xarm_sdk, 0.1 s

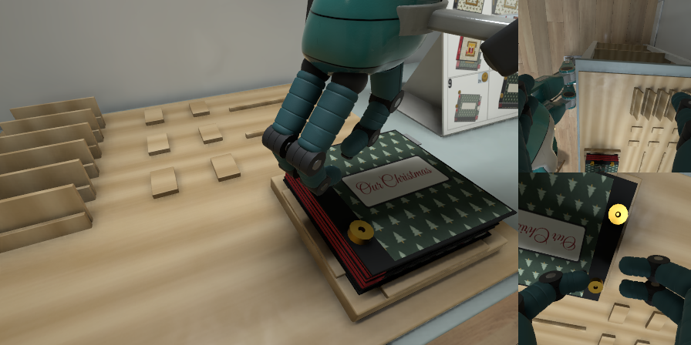R 314 -153 105, 0 1 -100, -30 95 0, 25, tips 0 -22 129, 12 20 131, -12 20 130. L 289 343 354, 1 0 -100, 100 0 1, 126, tips 0 75 145, 12 -74 147, -12 -74 147. Base. Head -22 42. Camera 186 -31 245, 69 -28 -67, -37 -93 0
right.set_servo_cartesian([313.6, -153.3, 104.5, 179.8, 0.3, -162.3])
right.set_gripper_position(167)
right.move_thumb(0.0, -21.7, 129.0)
right.move_index(11.5, 20.1, 130.6)
right.move_middle(-11.5, 20.1, 130.3)
left.set_servo_cartesian([289.0, 342.6, 354.2, 179.5, -0.1, 90.2])
left.set_gripper_position(850)
left.move_thumb(0.0, 75.1, 145.4)
left.move_index(11.5, -74.0, 146.5)
left.move_middle(-11.5, -74.0, 146.5)
base.move(0.0, 0.0, 0.0)
head.move(-22.0, 42.1)

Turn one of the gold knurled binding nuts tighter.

right.set_servo_cartesian([305.7, -153.3, 104.3, 179.8, 0.3, -139.3])
right.set_gripper_position(166)
right.move_thumb(0.0, -21.9, 128.8)
right.move_index(11.5, 20.0, 130.6)
right.move_middle(-11.5, 20.0, 130.4)
left.set_servo_cartesian([289.1, 342.6, 353.9, 179.5, -0.1, 90.2])
head.move(-21.9, 42.0)
